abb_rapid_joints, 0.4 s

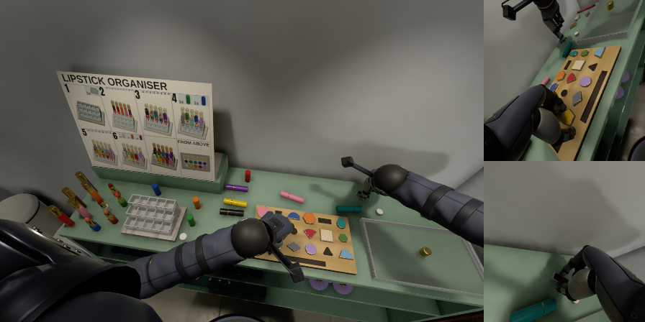R joints 71 31 -96 81 37 -62 84, 641 -165 38, 0 0 -100, 97 -25 0, 4, tips 15 32 125, 16 57 127, 6 44 67, -10 41 59, -21 41 54. L joints 4 19 -46 126 -2 -82 32, 375 39 30, -1 0 -100, -95 33 1, 24, tips 15 -20 124, 15 -74 125, 6 -44 74, -10 -40 66, -22 -39 59. Torso joints 754. Base. Camera 121 32 643, 60 27 -75, 41 -91 0
T_ROB_R: MoveAbsJ [70.6,30.9,-96.1,80.9,36.7,-62.3,83.6], vmax, fine, tool0;
T_ROB_R: g_MoveTo 3.8;
T_ROB_R: Set_thumb [15.0,32.0,124.9];
T_ROB_R: Set_index [16.3,57.3,126.7];
T_ROB_R: Set_middle [6.3,44.2,66.6];
T_ROB_R: Set_ring [-9.5,41.0,59.4];
T_ROB_R: Set_little [-21.2,40.6,53.7];
T_ROB_L: MoveAbsJ [3.7,19.2,-45.6,125.8,-2.3,-82.2,31.9], vmax, fine, tool0;
T_ROB_L: g_MoveTo 23.8;
T_ROB_L: Set_thumb [15.4,-19.9,124.4];
T_ROB_L: Set_index [15.1,-73.6,125.3];
T_ROB_L: Set_middle [5.8,-43.7,73.8];
T_ROB_L: Set_ring [-10.0,-39.9,66.1];
T_ROB_L: Set_little [-21.6,-39.3,59.3];
Set_torso [753.9];
Set_base [0.0,0.0,0.0];

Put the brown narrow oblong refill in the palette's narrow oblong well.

T_ROB_R: MoveAbsJ [71.0,34.7,-100.0,98.2,32.0,-62.0,82.3], vmax, fine, tool0;
T_ROB_R: g_MoveTo 0.0;
T_ROB_R: Set_thumb [16.1,41.1,122.7];
T_ROB_R: Set_index [17.1,48.1,124.0];
T_ROB_R: Set_middle [6.3,44.3,65.0];
T_ROB_R: Set_ring [-10.5,41.9,57.6];
T_ROB_R: Set_little [-20.9,40.6,53.5];
T_ROB_L: MoveAbsJ [3.8,19.2,-45.5,126.0,-2.2,-82.6,31.8], vmax, fine, tool0;
T_ROB_L: g_MoveTo 23.5;
T_ROB_L: Set_thumb [15.6,-19.9,124.4];
T_ROB_L: Set_index [15.0,-73.0,125.3];
T_ROB_L: Set_middle [6.2,-43.8,73.7];
T_ROB_L: Set_little [-21.4,-39.4,59.3];
Set_torso [752.5];
